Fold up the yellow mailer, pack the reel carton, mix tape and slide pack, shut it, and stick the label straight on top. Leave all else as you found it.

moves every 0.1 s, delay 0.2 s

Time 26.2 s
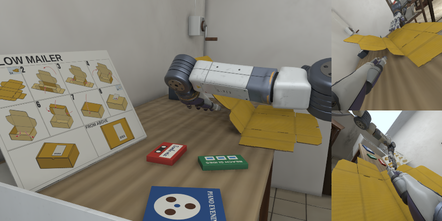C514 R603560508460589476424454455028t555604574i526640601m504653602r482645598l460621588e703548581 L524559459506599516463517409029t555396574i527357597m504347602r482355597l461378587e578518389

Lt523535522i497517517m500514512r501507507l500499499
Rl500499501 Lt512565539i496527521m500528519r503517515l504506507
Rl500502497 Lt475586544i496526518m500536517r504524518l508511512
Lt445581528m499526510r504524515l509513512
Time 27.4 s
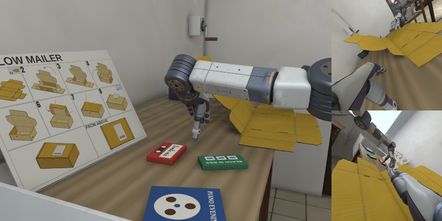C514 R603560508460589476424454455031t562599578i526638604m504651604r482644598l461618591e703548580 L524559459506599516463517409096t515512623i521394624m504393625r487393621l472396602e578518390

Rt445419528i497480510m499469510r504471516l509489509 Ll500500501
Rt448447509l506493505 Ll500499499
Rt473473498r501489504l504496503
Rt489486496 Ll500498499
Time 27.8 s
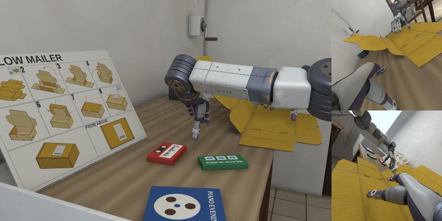C514 R603560508460589476424454455092t530499626i521603625m504609625r487611620l470606601e703548581 L524559459506599516463517409096t515512623i521394624m504393625r487393621l472397603e578518390

Rt494491497
Rt490492497 B492500500
Rt490494498 L500500500 B478500500
Rt492495498 B461500500
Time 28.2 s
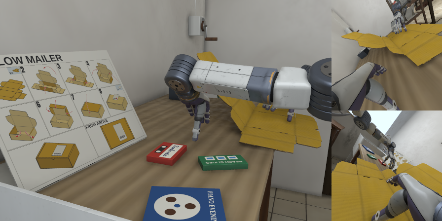C514 R603560507460589476424454455096t519488623i521602625m504607625r487607622l472605602e703548580 L524559459506599516463517409096t515512623i521394624m504393625r487393621l472396603e578518389

B449500500
Rt500499500 B444501500
Rt502500500 B447501500
Rt503501501 B456500500
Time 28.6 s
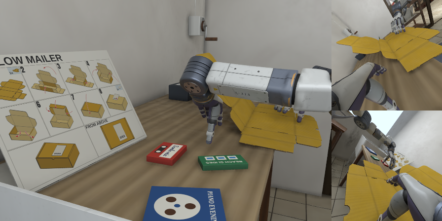C514 R618560501461589476424454455096t509484621i521602625m504606625r487607622l472605602e720548572 L539559451506599516462517409096t515512623i521394624m504393625r487393621l472396602e595518381

Rt504502501 B470500500
R499500501t504503502 B488500500
hold
hold
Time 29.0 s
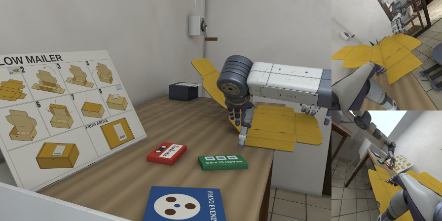C514 R634560493460589476424453455096t513486622i521602625m504606625r487607622l472605602e733548566 L555558444506599516462517409096t515512623i521394624m504393625r487393621l472396602e608518375

hold
hold
hold
hold
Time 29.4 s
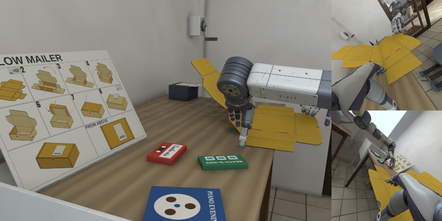C514 R632560494460589476424454455096t515487623i521602625m504606625r487607622l472605602e732548566 L553559445506599516463517409096t515512623i521394624m504393625r487393621l472396602e607518375

hold
hold
hold
hold
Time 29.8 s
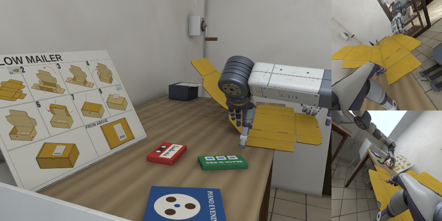C514 R632560494460589476424454455096t515488623i521602625m504606625r487607622l472605602e732548566 L553559445506599516463517409096t515512623i521394624m504393625r487393621l472396602e607518375

hold
R500499502500502501500t500503501i501501500m500499500r500499500l500499501 L503498502t500496502i500502501m500502500r500502500l500501500
R504494512498509504500t500514502i500491500m500488500r500488500l500491505 L518488511499498500500t500485502i500516502m500512500r500513500l500509505
R508489523496517508500t500513501i500491500 L535477522497497501500i500515501l500508504
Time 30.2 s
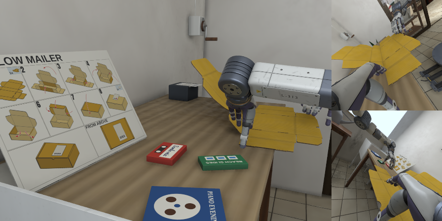C514 R632560494460589477423453456096t515488623i521602626m504606625r487607622l472604602e733548566 L554559445506599516463517409096t515511623i521394624m504394625r487393621l472396603e607518375

R511489527496520510500t500512500i500491499m500488500r500489500l500492504 L546470528497496501500i500511500m500511500r500512500
R510495523497518510500t500509499i500491499m500488500r500489500l500490503 L548469530497496501500i500501499m500505500l501505502
R504513513497515512500t500512500i500489500m500488500r500489500l500489503 L545473533497497501500t500499498i500501500m500505500r500504500l500503501
R500530504497511513500t500513500i500488500m500488500r500489500l500489501 L541479538497498501500t500503499m500501500e495495506
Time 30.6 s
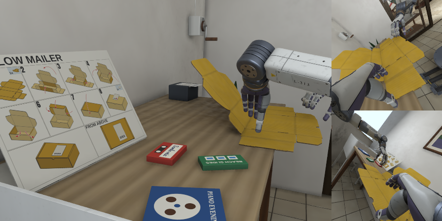C514 R635556503445582483422443476070t515505624i521589625m504590625r488591622l472593608e749551558 L569548454504599512467513407072t515496626i521410626m504407626r488408621l473407608e610517368

R501530500498507509500t500512500i500488500m500488500r500488500l500487500 L535487548498500500500t500497500i500506500m500505499e489499521
R503515500t500510500i500489500m500488500r500488500l500489500 L528495554499501500500t500499500i501500500m500501500
R502504501t500503500i500495500m500495500r500495500l500495500 L523502558499503500500t500491500i500503500m500502500
R502503501t500502500i500497500m500496500r500495500l500497500 L521504559499503500500t500501499i500497500m500499500
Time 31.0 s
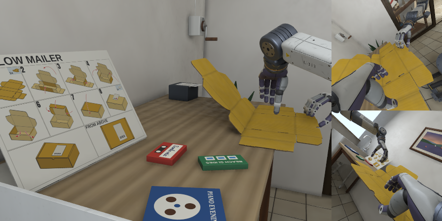C514 R636565504434574488427433486037t515520624i521572625m504573625r488574622l472575609e761556543 L585543474503600509467509406068t515495625i521412626m504411625r488410621l473412609e607517375

R502503500t500499500m500499500r500495500l500496500 L521505559499503500500
R503503501t500506499i500495499m500497499r500497500l500498500 L520508556498502501500i500498500
R503502501t501516496i500491498m500495498 L512523546497502502500
R503502501t500503500i500499500m500499500 L503540534496501502500
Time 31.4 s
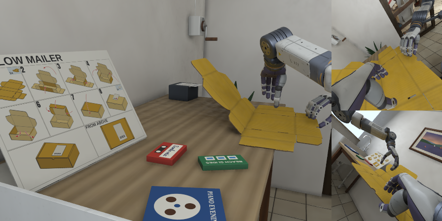C514 R636566504434574488427433486034t515521624i521570625m504571625r488570622l472572609e762556543 L593545494503600506464507407070t515496624i521411626m504411625r488410621l473412609e603519395

R502502500t499496501i500504501 L495552520496501502500e504513522
R502502500 L492551511497500502500
R503502500 L494539504498500502500
R501501501t500499500 L498524501
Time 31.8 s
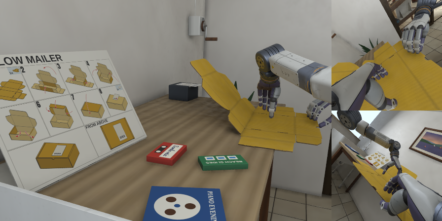C514 R637567505434574488427433486031t515524624i521570625m504570625r488570622l472572609e764556543 L592562504500600501463501407070t515496624i521411626m504411625r488410621l473412609e604524405

R491497505500502500500 L500512500
R480492510500504500500
R478480511499504500500 Lt500499501i500498500
R484470509500503500500 Lt500498501
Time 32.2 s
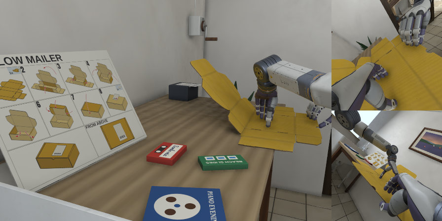C514 R634565507434574490427433488034t516521624i521570625m504570625r488570622l472572609e761557542 L592566505499600501463501407070t515497624i521413625m504411625r488410621l473412609e605526406

R484464509t499504500 Lm499499501
R479466511t498507499 Lt500497500i501497500
R472472514t498509499
R467481516t497510499 Lm500499501
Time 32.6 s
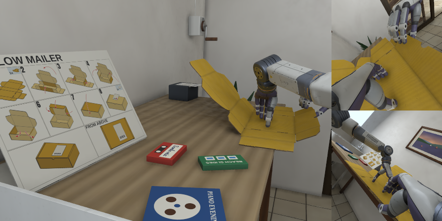C514 R628552511434574491427433490038t517517625i521570625m504570625r488570622l472572609e751558547 L592566505499600501463501407070t515497624i520411625m504411625r488410621l473412609e605526406

R462491517500500498500t497511499
R459500517501500496500t497510499 Li501498500
R462508515501500493500t497509498 Lt501497501
R468512513502500492500 Li501498500
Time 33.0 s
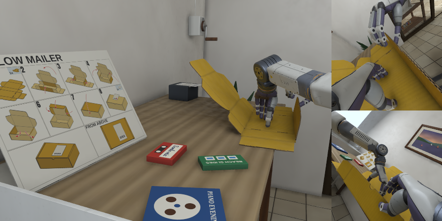C514 R616549516435576491425435490033t516522625i521570625m504570625r488570622l472572609e736557555 L592566505499600501463501407071t515497624i521411625m504411625r488410621l473411609e605526406

R480509509501500494500 Lt501496501
R492504504501500496500t497505499 Lm501499501
R507497496501500494500 Li500501500m500500501
R518492491502500490500t497501500 Lt500492500i499505500m500502500
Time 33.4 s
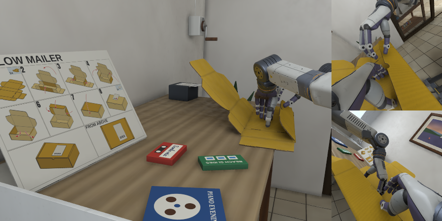C514 R609551519442581492420442489027t515528623i521570625m504570625r488570622l472572609e727555558 L592566505499600501463500407071t515497625i522409625m504411625r488410621l473411609e605526406

R526492487502500487500t498499500 Lt501486500i499507500m500504500
R528496486502500487500t499497501 Lt501485500i499507500
R527498488502500488500t500496501 Lt501486500
R522497492501500489500t500496501 Lt501489500i500505500m501502500
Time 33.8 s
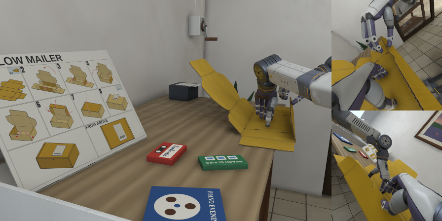C514 R618548514454589494412454488027t513528623i521570625m504570625r488570622l472572609e725554560 L592566505499600501463500407070t515496625i521411625m503411625r488410621l473411609e605526406

R512488504502502486500t501497500 Lt501492500i500503500
R504479514502503483500t502498500 Lt501494500i500502500m500501500
R499481514502502487500 Lt501496500i500501500
Lt501497500m500500501
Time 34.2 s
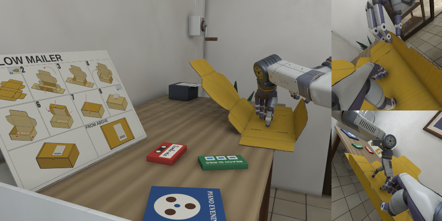C514 R625543516473596497404473490031t514524624i521570625m504570625r488570622l472572609e717550563 L592566505499600501463500407068t515495624i521412625m504412625r488410621l473411609e605525406

Li500500501m500499501
Lt500498501
L499512497499500499500
Lt500499500
